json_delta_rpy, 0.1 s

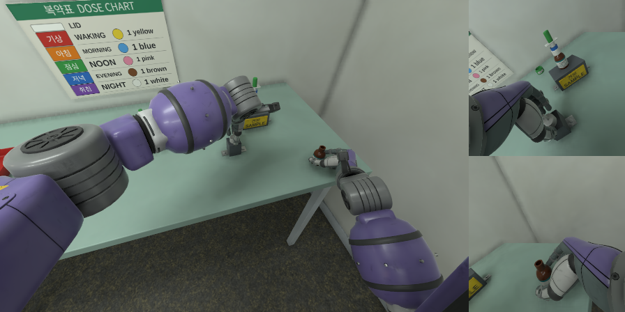R 475 -384 885, 79 21 -57, 26 -97 0, 28, tips 15 17 124, 15 77 125, 6 44 74, -10 40 66. L 600 -146 915, 1 0 -100, -100 0 -1, 34, tips 15 -22 125, 24 -71 125, 6 -71 125, -10 -40 66. Base. Head -16 47. Camera 160 -22 1321, 65 -19 -73, -28 -96 0

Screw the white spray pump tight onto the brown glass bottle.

{"right": {"position": {"x": 0.2, "y": -0.1, "z": -1.0}, "grip": 0.26, "thumb": {"thumb_x": 0.6, "thumb_y": 3.4, "thumb_z": 0.0}, "index": {"index_x": 0.2, "index_y": -2.7, "index_z": -0.3}}, "left": {"grip": 0.31, "thumb": {"thumb_x": 0.1, "thumb_y": -4.3, "thumb_z": 0.0}, "index": {"index_x": 0.3, "index_y": 2.4, "index_z": 0.0}, "middle": {"middle_x": 0.0, "middle_y": 3.2, "middle_z": 0.0}}}
